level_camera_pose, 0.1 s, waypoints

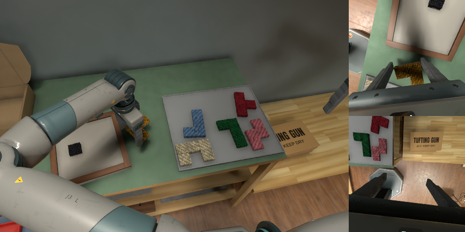R 566 544 447, 0 100 0, 99 0 13, 128. L -130 724 441, 1 100 0, -69 0 73, 88. Base. Camera 813, 3 81 59, 100 -4 0
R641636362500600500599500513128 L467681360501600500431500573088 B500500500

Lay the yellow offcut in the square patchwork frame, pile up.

L440682338500600500401500515078 B499500500
